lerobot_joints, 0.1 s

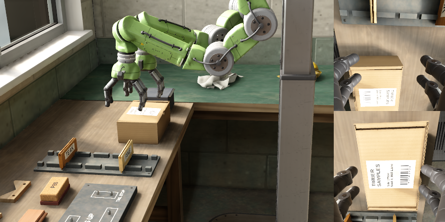R joints -37 -5 46 73 56 -145 -86, 427 52 148, 5 0 -100, -100 1 -5, 99, tips 18 -57 147, 18 58 146, -18 58 146, -18 -60 146. L joints 4 -27 64 79 126 141 -59, 450 225 167, 10 0 -99, 99 1 10, 96, tips 19 57 147, 18 -56 147, -18 -56 147, -18 56 147. Torso joints 756. Base. Camera -35 1810 745, 20 -92 -35, -98 -19 -5
{"right_j1.pos": -36.7, "right_j2.pos": -5.1, "right_j3.pos": 45.7, "right_j4.pos": 73.2, "right_j5.pos": 56.2, "right_j6.pos": -145.2, "right_j7.pos": -85.7, "right_grip.pos": 79, "right_thumb_x.pos": 18.4, "right_thumb_y.pos": -57.3, "right_thumb_z.pos": 146.5, "right_index_x.pos": 18.4, "right_index_y.pos": 57.8, "right_index_z.pos": 146.2, "right_middle_x.pos": -18.4, "right_middle_y.pos": 58.1, "right_middle_z.pos": 146.3, "right_ring_x.pos": -18.4, "right_ring_y.pos": -60.1, "right_ring_z.pos": 146.2, "left_j1.pos": 4.5, "left_j2.pos": -27.2, "left_j3.pos": 63.6, "left_j4.pos": 79.2, "left_j5.pos": 125.7, "left_j6.pos": 141.3, "left_j7.pos": -58.8, "left_grip.pos": 76, "left_thumb_x.pos": 18.5, "left_thumb_y.pos": 56.5, "left_thumb_z.pos": 146.7, "left_index_x.pos": 18.4, "left_index_y.pos": -55.7, "left_index_z.pos": 147.0, "left_middle_x.pos": -18.4, "left_middle_y.pos": -55.9, "left_middle_z.pos": 147.0, "left_ring_x.pos": -18.4, "left_ring_y.pos": 55.7, "left_ring_z.pos": 146.7, "t1.pos": 756.5, "forward.pos": 0.0, "left.pos": 0.0, "turn_left.pos": 0.0}

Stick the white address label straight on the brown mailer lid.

{"right_j1.pos": -32.1, "right_j2.pos": -12.5, "right_j3.pos": 50.5, "right_j4.pos": 79.1, "right_j5.pos": 58.2, "right_j6.pos": -149.3, "right_j7.pos": -87.7, "right_grip.pos": 79, "right_thumb_x.pos": 18.4, "right_thumb_y.pos": -57.8, "right_thumb_z.pos": 146.5, "right_index_x.pos": 18.4, "right_index_y.pos": 58.4, "right_index_z.pos": 146.1, "right_middle_x.pos": -18.4, "right_middle_y.pos": 58.5, "right_middle_z.pos": 146.2, "right_ring_x.pos": -18.4, "right_ring_y.pos": -58.0, "right_ring_z.pos": 146.2, "left_j1.pos": 4.5, "left_j2.pos": -27.1, "left_j3.pos": 63.5, "left_j4.pos": 79.1, "left_j5.pos": 125.7, "left_j6.pos": 141.2, "left_j7.pos": -58.7, "left_grip.pos": 80, "left_thumb_x.pos": 18.5, "left_thumb_y.pos": 58.3, "left_thumb_z.pos": 146.6, "left_index_x.pos": 18.4, "left_index_y.pos": -58.0, "left_index_z.pos": 146.7, "left_middle_x.pos": -18.4, "left_middle_y.pos": -58.4, "left_middle_z.pos": 146.8, "left_ring_x.pos": -18.4, "left_ring_y.pos": 58.2, "left_ring_z.pos": 146.5, "t1.pos": 756.5, "forward.pos": -0.2, "left.pos": 0.1, "turn_left.pos": 0.0}
